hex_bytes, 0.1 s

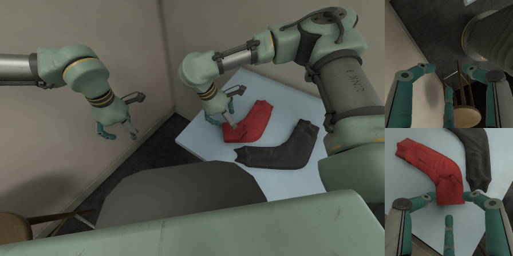R 129 455 341, 52 85 -3, -47 26 -84, 59, tips 0 -37 147, 32 19 146, -32 19 146. L -227 433 275, 0 100 0, 86 0 -52, 60, tips 0 38 147, 33 -19 147, -33 -19 147. Base. Head -8 56. Camera 1364, 0 83 55, 100 0 0

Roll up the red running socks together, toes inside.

7CF8248688378757FE95B800800800800800800800800800800800800800800800941800800800800800800800800800800800800800800
